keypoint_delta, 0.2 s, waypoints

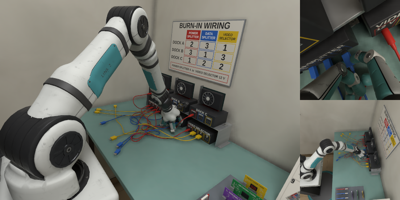R 178 481 880, 45 81 39, -61 59 -53, 39, tips 0 28 100, 10 0 143, 15 22 108, -16 22 108, -17 1 145. Base. Camera 1305, 2 36 93, 100 -6 0

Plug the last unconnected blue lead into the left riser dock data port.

R503499503498503498503498502t500500500i483499490m500500500r500500500l519500490 B500500500
